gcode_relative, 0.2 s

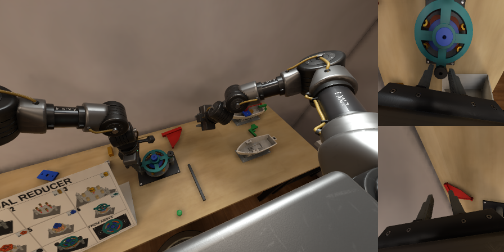R 601 -257 154, 62 16 -77, -78 16 -60, 37. L 495 71 109, 0 0 -100, -99 15 0, 36. Base. Camera 124 -28 712, 62 -23 -75, -35 -94 0

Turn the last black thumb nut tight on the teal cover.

T2 G91 G1 X0.0 Y-0.1 Z-0.1 A0.0 B0.0 C24.0 S36.4
